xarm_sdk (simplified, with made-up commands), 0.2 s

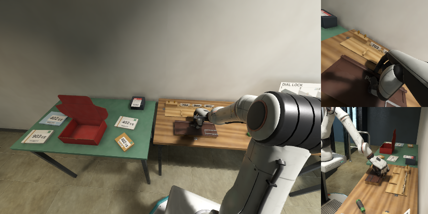R 635 137 23, -3 16 -99, 96 29 2, 7, tips 25 47 154, 25 89 157, 9 63 92, -14 60 81, -31 59 74. Base. Camera 19 185 741, 67 25 -69, 35 -94 0
arm.set_servo_cartesian([635.4, 137.4, 23.1, 179.0, -9.4, 107.0])
arm.set_gripper_position(46)
arm.move_thumb(25.1, 46.9, 153.5)
arm.move_index(24.9, 88.5, 156.9)
arm.move_middle(9.2, 62.7, 92.5)
arm.move_ring(-14.0, 60.2, 81.1)
arm.move_little(-31.5, 58.6, 74.4)
base.move(0.0, 0.0, 0.0)

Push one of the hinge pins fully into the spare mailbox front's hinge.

arm.set_servo_cartesian([632.6, 136.5, 23.1, 179.0, -9.4, 107.0])
arm.set_gripper_position(69)
arm.move_thumb(24.1, 44.0, 154.3)
arm.move_index(24.4, 90.8, 156.5)
arm.move_middle(9.2, 61.7, 102.5)
arm.move_ring(-14.0, 58.2, 86.1)
arm.move_little(-30.5, 55.6, 82.4)
base.move(0.0, -0.1, 0.0)
